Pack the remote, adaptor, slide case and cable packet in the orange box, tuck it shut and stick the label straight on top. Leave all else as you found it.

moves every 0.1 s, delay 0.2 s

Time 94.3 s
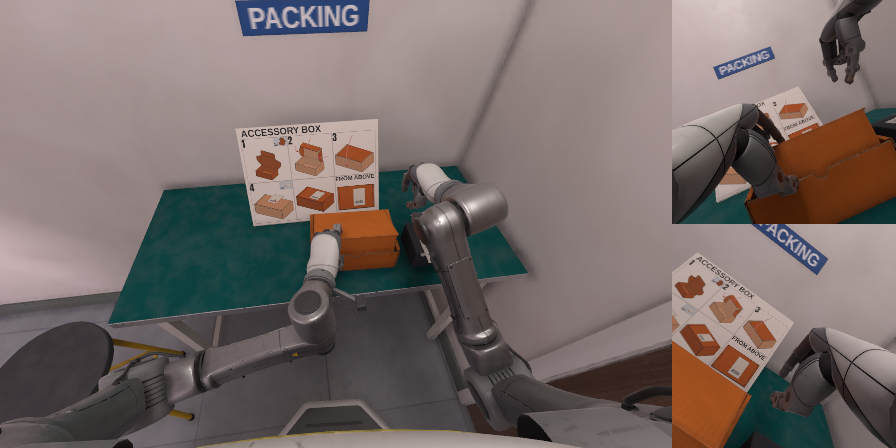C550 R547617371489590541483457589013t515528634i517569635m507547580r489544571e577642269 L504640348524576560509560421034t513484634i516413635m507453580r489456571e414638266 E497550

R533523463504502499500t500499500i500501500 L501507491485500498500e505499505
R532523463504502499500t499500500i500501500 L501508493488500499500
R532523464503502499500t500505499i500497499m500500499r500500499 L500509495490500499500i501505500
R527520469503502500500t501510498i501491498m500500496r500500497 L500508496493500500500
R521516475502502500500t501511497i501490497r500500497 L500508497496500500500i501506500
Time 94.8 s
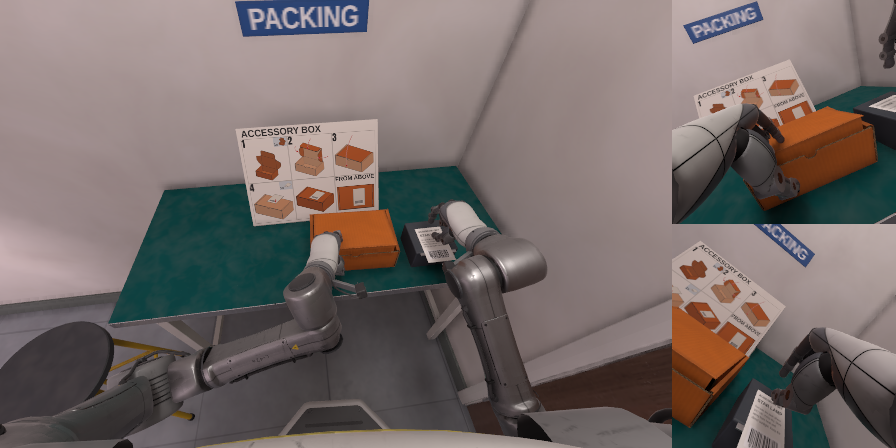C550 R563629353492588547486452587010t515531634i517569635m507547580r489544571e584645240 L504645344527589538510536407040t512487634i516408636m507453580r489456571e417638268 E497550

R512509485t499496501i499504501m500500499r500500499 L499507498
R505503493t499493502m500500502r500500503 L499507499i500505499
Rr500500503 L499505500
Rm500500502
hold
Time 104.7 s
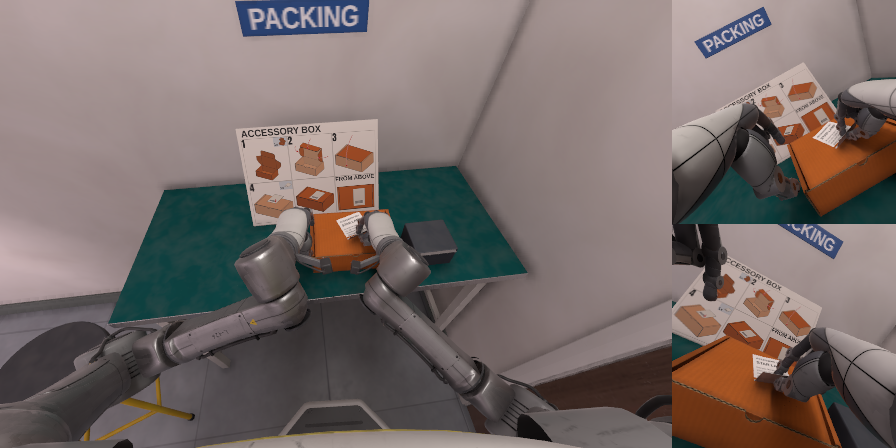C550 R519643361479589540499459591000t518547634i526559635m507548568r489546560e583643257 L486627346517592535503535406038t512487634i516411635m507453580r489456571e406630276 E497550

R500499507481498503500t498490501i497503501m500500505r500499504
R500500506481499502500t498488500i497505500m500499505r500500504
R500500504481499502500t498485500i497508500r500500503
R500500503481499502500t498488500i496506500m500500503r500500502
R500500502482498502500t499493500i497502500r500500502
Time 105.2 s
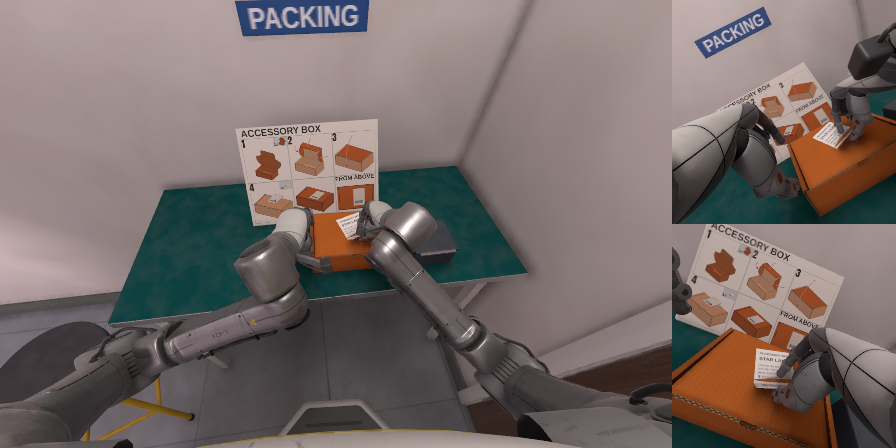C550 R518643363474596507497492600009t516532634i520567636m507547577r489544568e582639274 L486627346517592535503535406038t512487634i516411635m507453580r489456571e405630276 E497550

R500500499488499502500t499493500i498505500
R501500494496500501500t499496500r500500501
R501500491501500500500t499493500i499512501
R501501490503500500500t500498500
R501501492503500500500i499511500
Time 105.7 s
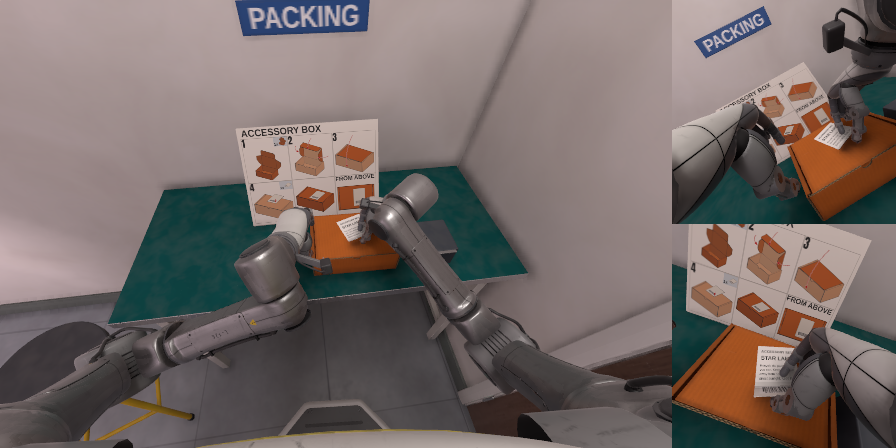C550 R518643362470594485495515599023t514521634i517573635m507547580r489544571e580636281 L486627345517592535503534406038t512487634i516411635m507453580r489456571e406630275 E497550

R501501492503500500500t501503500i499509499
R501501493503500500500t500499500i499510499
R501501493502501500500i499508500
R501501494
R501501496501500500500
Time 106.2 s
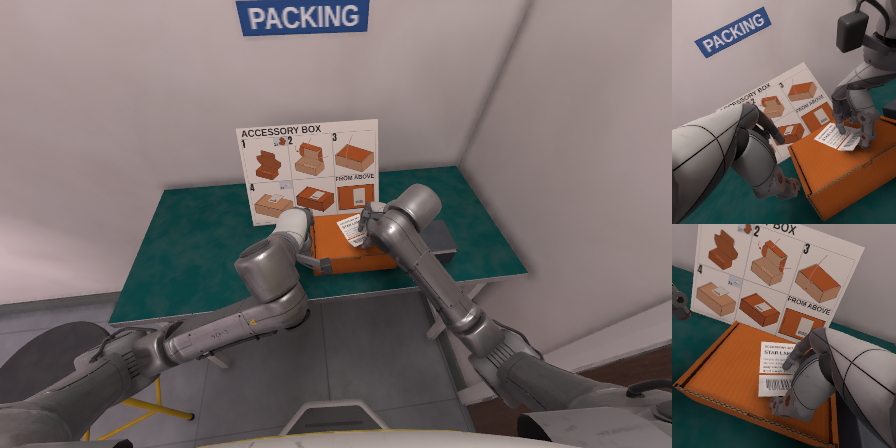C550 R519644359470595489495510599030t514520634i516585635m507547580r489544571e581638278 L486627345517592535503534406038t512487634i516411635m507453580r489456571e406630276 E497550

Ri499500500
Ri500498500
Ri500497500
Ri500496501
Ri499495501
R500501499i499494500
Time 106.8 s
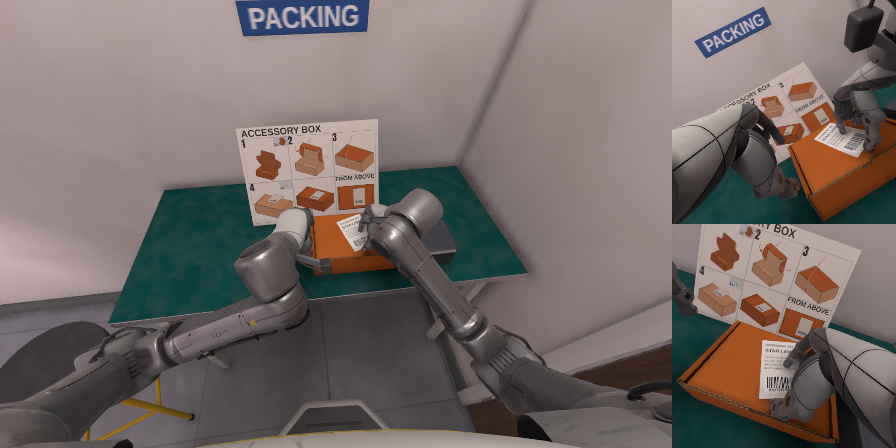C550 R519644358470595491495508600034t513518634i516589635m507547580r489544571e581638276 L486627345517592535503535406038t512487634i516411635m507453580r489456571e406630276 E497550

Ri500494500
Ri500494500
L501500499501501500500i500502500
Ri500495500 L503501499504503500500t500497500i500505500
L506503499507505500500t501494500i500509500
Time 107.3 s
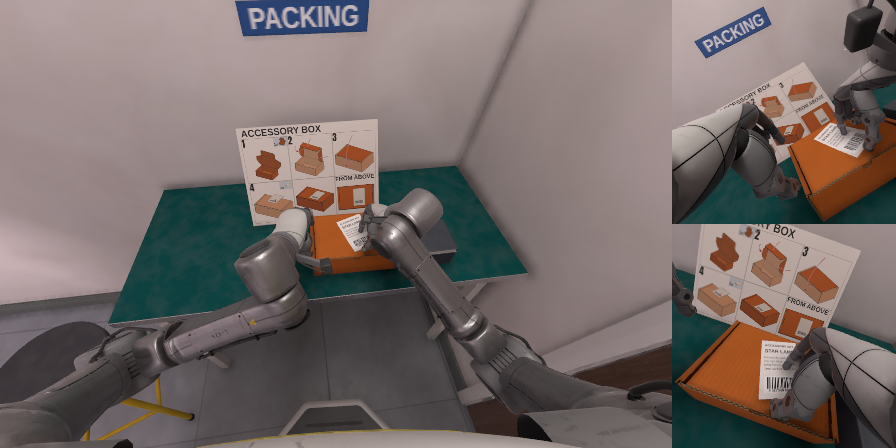C550 R519644358470595491495508600031t513518634i516584636m507547580r489544571e581638276 L486627345517592535503535406038t512487634i516411635m507453580r489456571e406630276 E497550

L510505499511507500500t502491500i500510500
L513507499514509500500t501492500i500511500
L513508499516511500500t501492500i500511500
Ri501498499 L513508499516512500500t501492500i500511500e484498487
Ri501499499 L513508499516511499500t502491500i500505500e487498488
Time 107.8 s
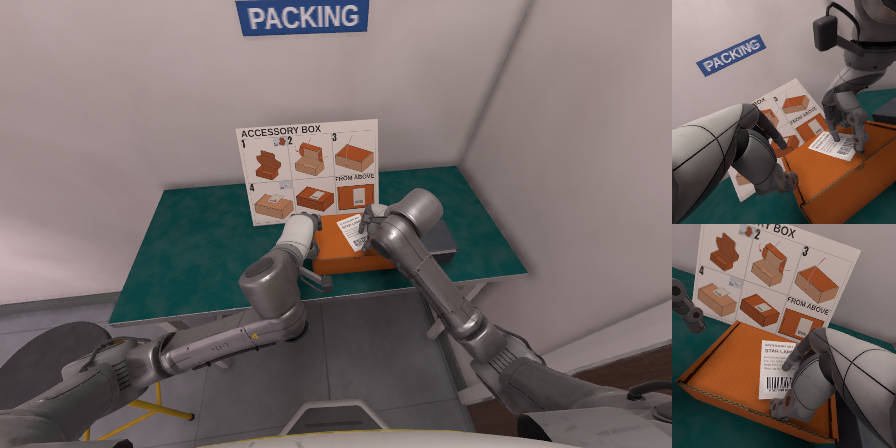C550 R519644358470595491495508600030t513518634i516582636m507547580r489544571e581638276 L490629346521585548493550414023t514478634i516425635m507453580r489456571e402631272 E497550

L514508499516511499500t502490500i501505500
Ri500501500 L514508499516511499500t500498499i501504499
L514508499515512500500t500495498i501509498m500500497r500500498
Ri500502500 L513508500514511500500t500499500i499501500m500499500r500500501
L512509501512509499500i499498501m500500501r500500501
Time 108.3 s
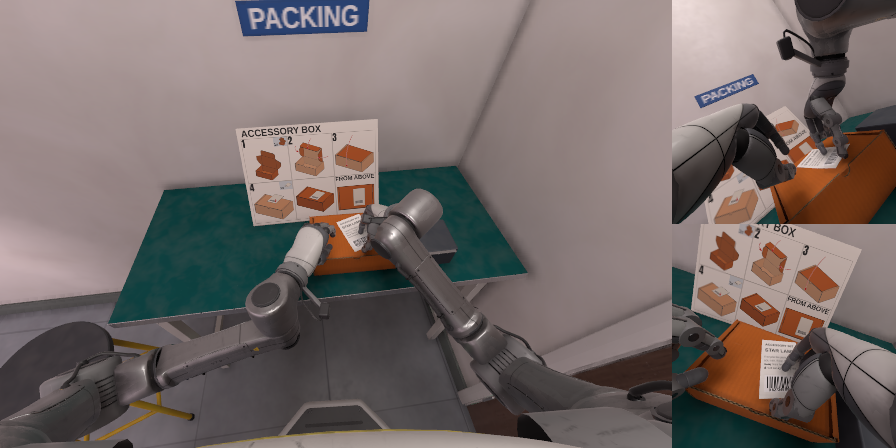C550 R519644358470595491495508600030t513518634i517581635m507547580r489544571e581638276 L498632347531570564478571434007t516467634i517435635m507453580r489456571e397631265 E497550

Ri500503501 L515513503509507499500t500499501r500500501
Ri499503501 L517515506505504500500t500499500i500502500e513505503
Ri499503501 L517515507502502500500t500494498i501507498m500500498r500500498
L515513507t500499500i500501500m500499500r500500499
Ri499504500 L509508504i500497501m500500501r500500501
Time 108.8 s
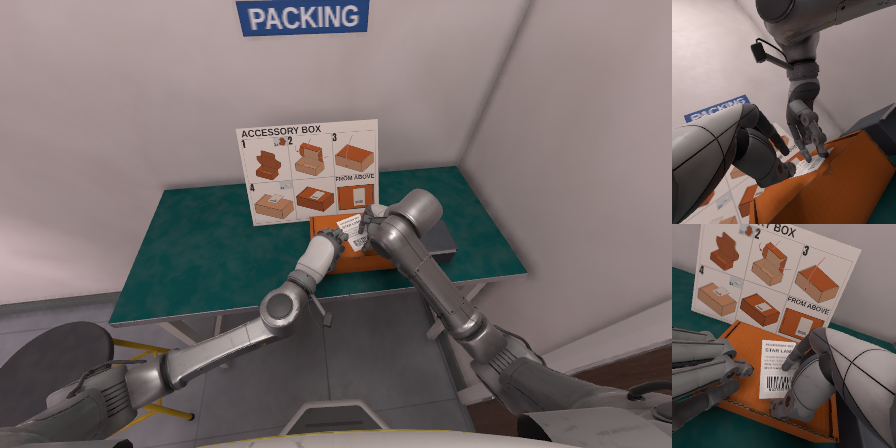C550 R519644358470595491495508600030t513518634i516582635m507547580r489544571e581638276 L506638349539559571470581449003t516465634i517437635m507453580r489456571e400634262 E497550

L503502501i499495501m500500501r500500501
hold
Ri500505501
hold
L502500501497500501500
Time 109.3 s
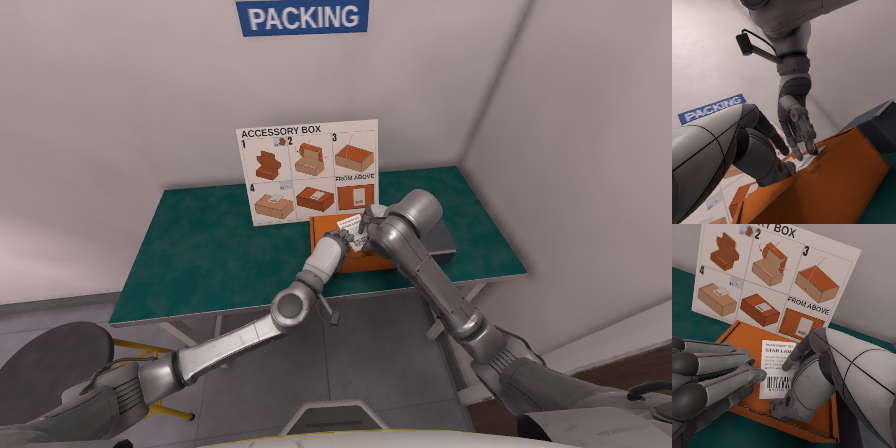C550 R519644358470595491495508600030t513518634i516582635m507547580r489544571e581638276 L509641351540559570470581449004t516464634i517435635m507453581r489456571e404635263 E497550

L504502502494500503500
L505502502493500504500
L505502501494500504500
Ri499505500 L504501500496500503500
L504500500
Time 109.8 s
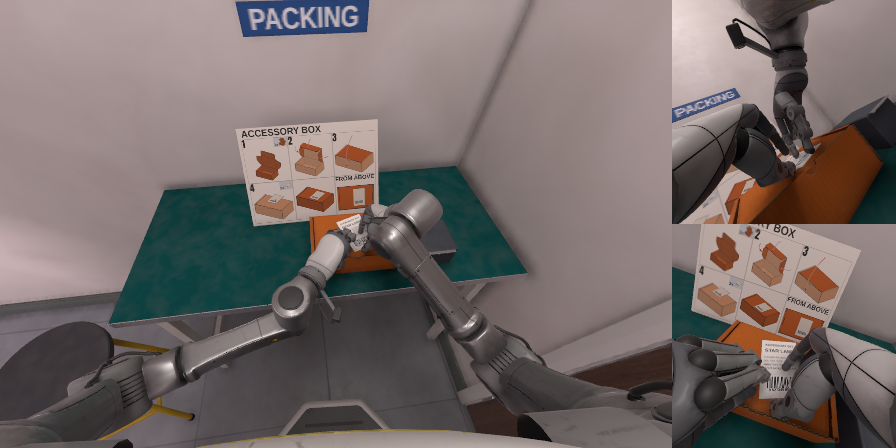C550 R519644358470595491495508600030t513518634i517583636m507547580r489544571e581638276 L510643352537566565467575442004t516464634i517435635m507453581r489456571e405634267 E497550

L504499501
Ri499505500 L504500501
L504500501
L504499501
hold
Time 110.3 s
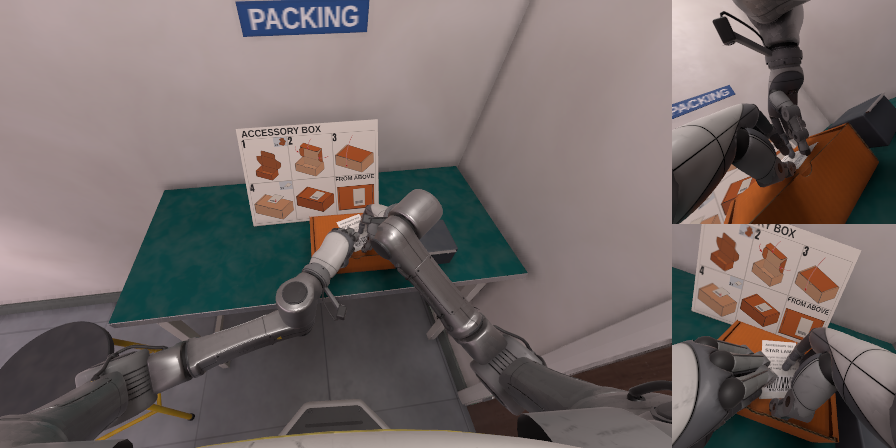C550 R519644358470595491495508600031t513518634i516583636m507547580r489544571e581638276 L512643352536568564466573441004t516464634i517435635m507453581r489456571e406634269 E497550

Lt500499500
Ri500504500 L502500500
hold
Lt500498500
Ri500504500 L502498500
L502497500t500498500
L501495500t501497500
Ri500503500 L501495500
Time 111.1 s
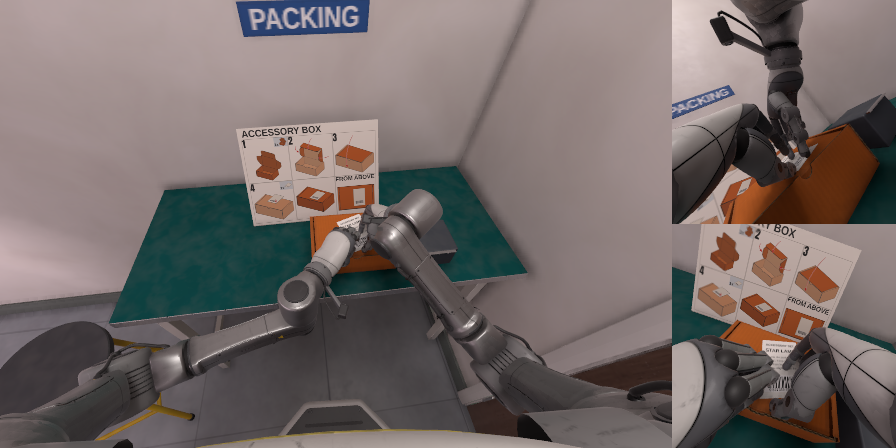C550 R519644358470595491495508600031t513518634i516585635m507547580r489544571e581638276 L513643353536568564466573441006t516466635i517435635m507453581r489456571e407634270 E497550

Lt501495499
Lt501494498
Ri500501500
Lt501494498
Ri500500501
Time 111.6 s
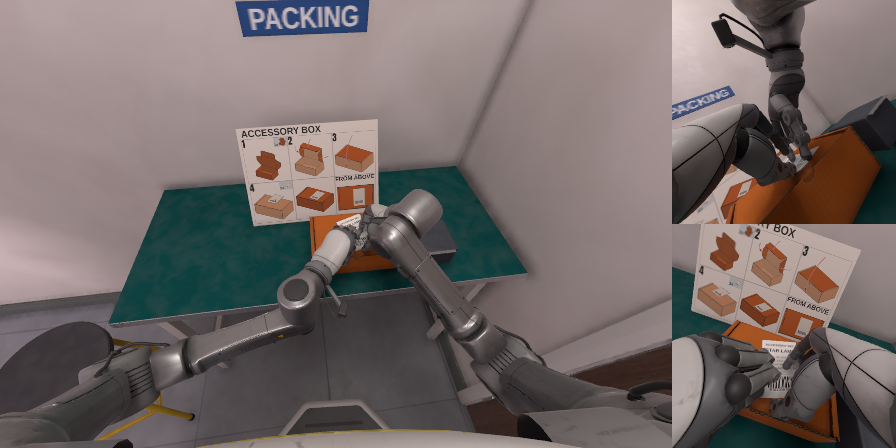C550 R519644358470595491495508600032t513518634i516586635m507547580r489544571e581638276 L513642353536568564466573441005t516466635i517435635m507453581r489456571e407634270 E497550

L500498500
L501497500t501494499
Ri500499500 L501496501500500500500
L501496501
L501497502
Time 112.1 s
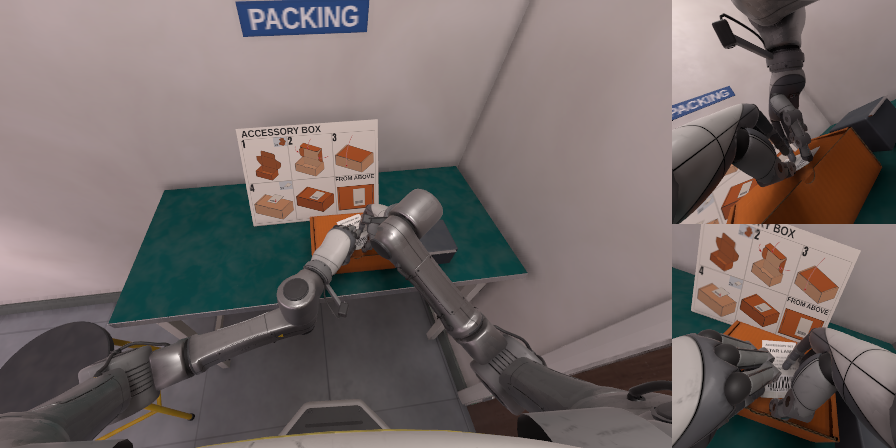C550 R519644358470595491496508600032t513518634i516585636m507547580r489544571e581638276 L513641353536568564466573441004t516464635i517435635m507453581r489456571e407634270 E497550

L501497502
Ri500498500
hold
Lt501494498
hold
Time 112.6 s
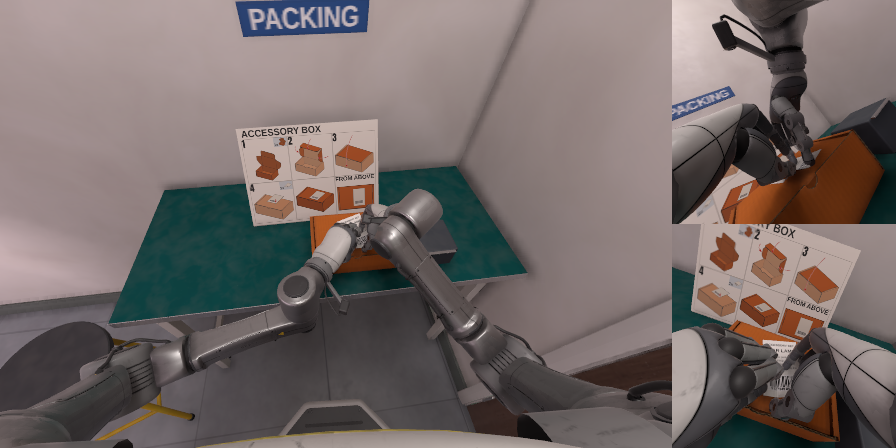C550 R519644358470595491495508600032t513518634i516585636m507547580r489544571e581638276 L513640353536568564466573441004t516464635i517435635m507453581r489456571e407633271 E497550

Ri500498500
Ri500497500 L501499501
L501498501
L501497502
L501497502t501496499
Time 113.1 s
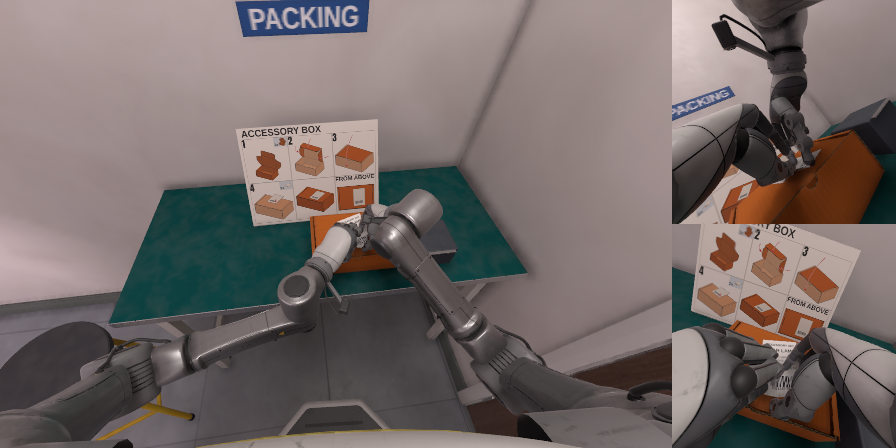C550 R519644358470595491495508600031t513518634i516583636m507547580r489544571e581638276 L514640354536568564466573441003t516463634i517435635m507453581r489456571e408633272 E497550

L501497502
L501498502
Ri499499499 L501498502t501497499
L501499502
hold
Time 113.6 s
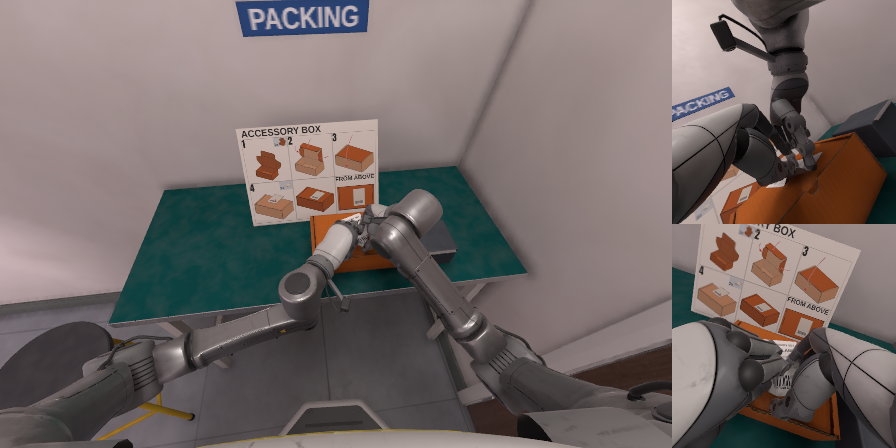C550 R519644358470595491495508600031t513518634i516583636m507547580r489544571e581638276 L514639354536568564466573441002t516463634i517435635m507453581r489456571e408633273 E497550

Lt500498500
Lt500500501
Ri500501501 L499500500500502500500t500501501
L498500500500506500500t500502500
L499499500500510500500t500503500
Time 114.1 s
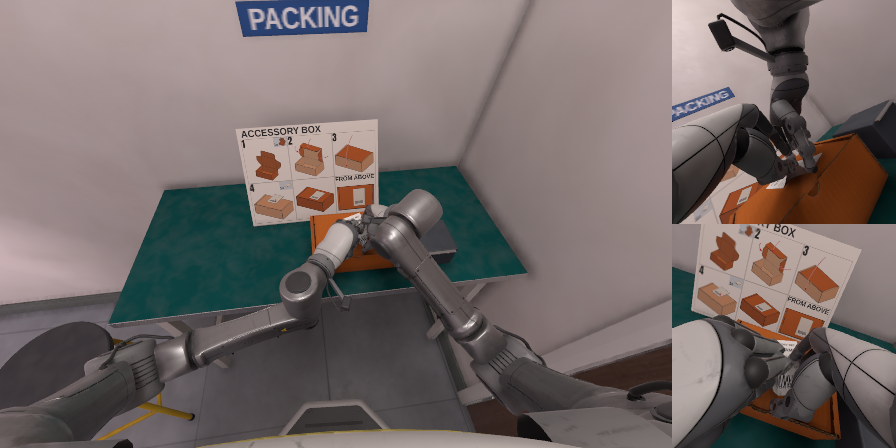C550 R519644358470595491495508600030t513518634i516582635m507547580r489544571e581638276 L514639355536568564466573441000t517461634i517435635m507453581r489456571e408633273 E497550

L499499499500512500500
Ri500502500 L499499499500513500500
L499499500500514500500e485488510
L499499500500514500500
Ri501503500 L499500500500514500500
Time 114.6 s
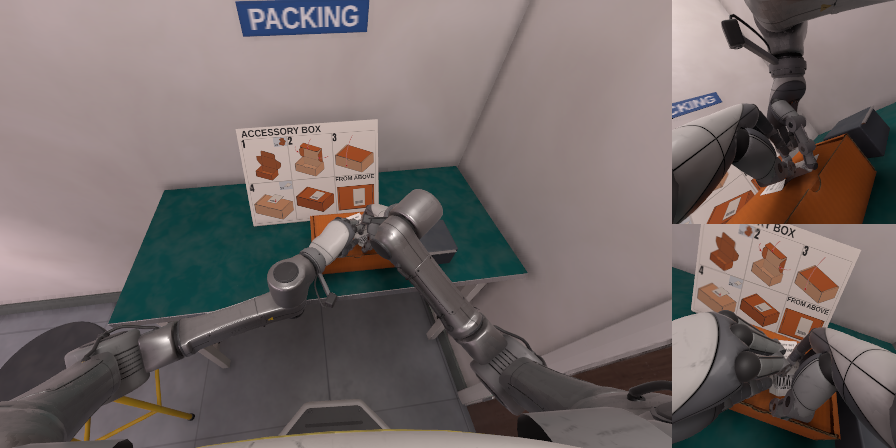C550 R519644358470595491495508600030t513518634i516582635m507547580r489544571e581638276 L515639355547568556455573449003t516464634i517435635m507453581r489456571e402629276 E497550

L500499500500513500500
Ri500503501 L500499500500512500500
Ri500503501 L500499500500509500500
hold
hold
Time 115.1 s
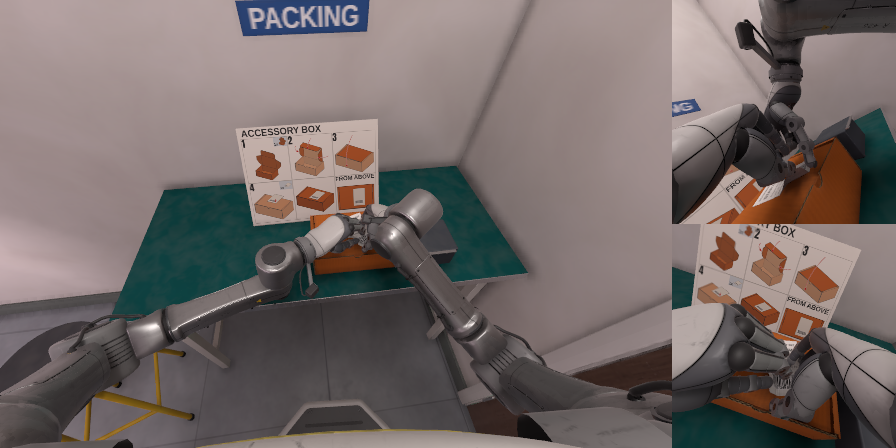C550 R519644358470595491496508600031t513518634i517583636m507547580r489544571e581638276 L515638355559568543444573461003t516464634i517435635m507453581r489456571e398625279 E497550

hold
hold
Ri499503500
Ri499504500
L501500500
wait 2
R504495499500501500500t500501500i500501500 Lt500501501
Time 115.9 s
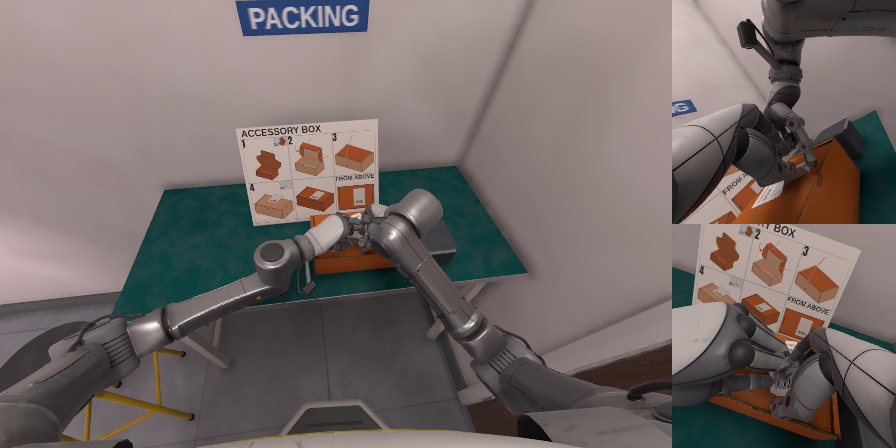C550 R519644358470595491495508600031t513518634i516583635m507547580r489544571e581638276 L515638355559568543444573461003t516463634i517435635m507453581r489456571e398625279 E497550

R508490498502502501500t501504500i500495500 L501499500
R514487495506505503500t501507501i500490500
R517488492509508504500t501510501i500488500 L502499499t500503501
R517490489511510506500t501510501i500494500 L502499499
R513492489513511506500t500504500i500495500
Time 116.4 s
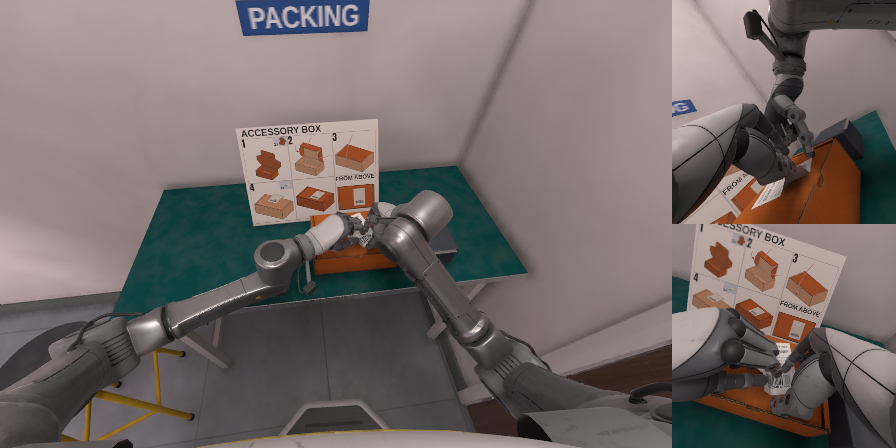C550 R523640357468595497500503600023t514523634i516577636m507547580r489544571e583639273 L515638355559568543444573461002t516462634i517435635m507453581r489456571e398624279 E497550

R508496489514512506500t501503500i500497500e496511458 Lt499503500
R504499490514512506500t501505498i501493498m499500499r500500499
R502501490514512507500t500501500i500498500m499500500r500499500 Lt499503500
R501502490514512507500
R502502490514512506500e484506456 Lt499503501
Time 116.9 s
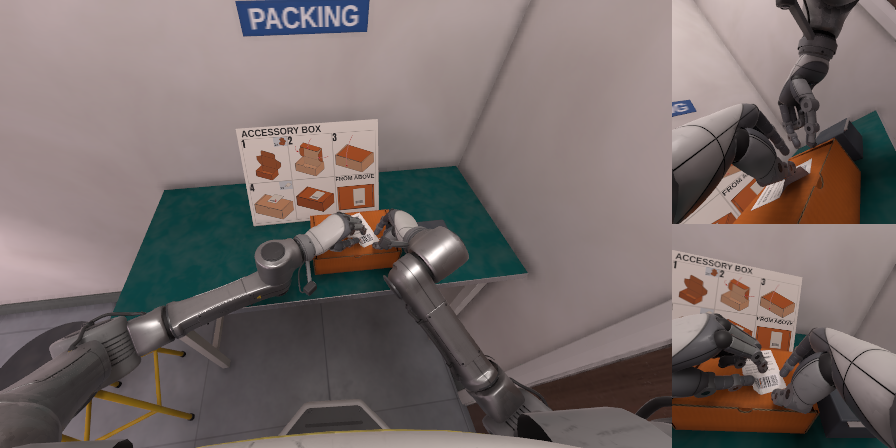C550 R527637353459587528523480595008t516533634i517568635m506547580r489543571e580645249 L515638355559568543444573461003t516464634i517435635m507453581r489456571e398624280 E497550

R502502490514512506500e491502460
R501502490514512506500r500501500e491500463
R501502491515512507500t500501500e487499464
R499503492515512507500e481499466
R496505494515511507500e475499469 Lt500502501
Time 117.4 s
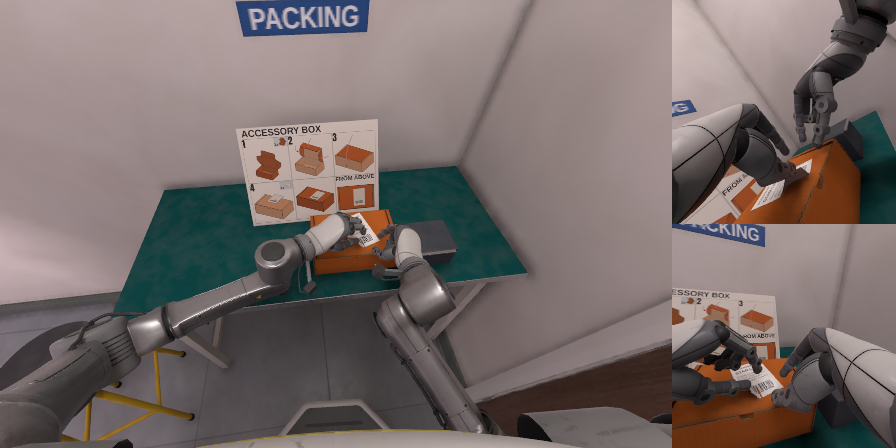C550 R528638350460574554543464583011t515531635i517570636m506547580r489543571e575647233 L515638355559568543444573461004t516465634i517435635m507453581r489456571e398624280 E497550

R492507496514511506500e469498475
R488509499514511506500e470498483
R485511500514511507500e479499494 Lt500502500
R485511501513511507500e494502505
R488509500511509506500e503503513
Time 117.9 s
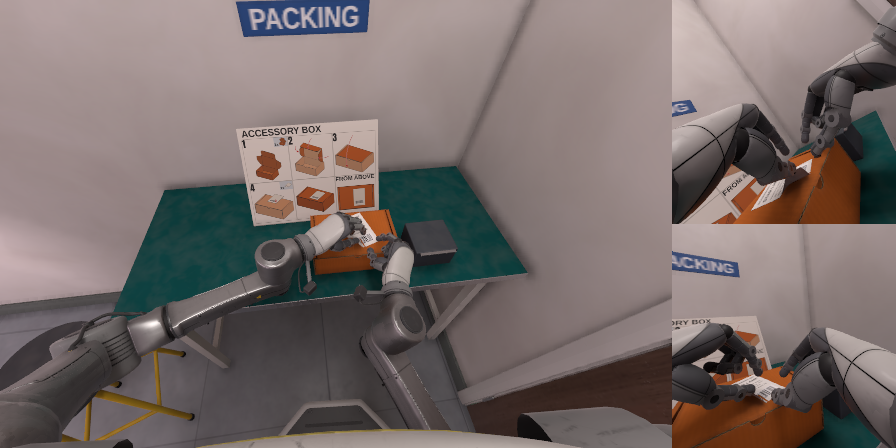C550 R525640349467552579564451559010t515532635i517570636m506547580r489544571e562646218 L515638355559568543444573461004t516464635i517435635m507453581r489456571e398624280 E497550

R492506500509506504500e507502514
R496503500505503502500
hold
hold
hold
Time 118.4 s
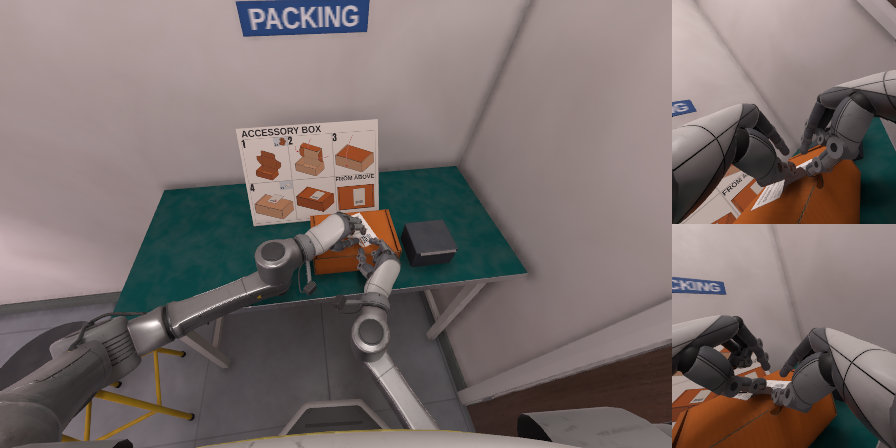C550 R521643350473539588573448545010t515532635i517570636m506547580r489544571e563647222 L515638355559568543444573461004t516464634i517435635m507453581r489456571e398624280 E497550

hold
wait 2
R502499499 Lt500501500
hold
Lt500501501
hold
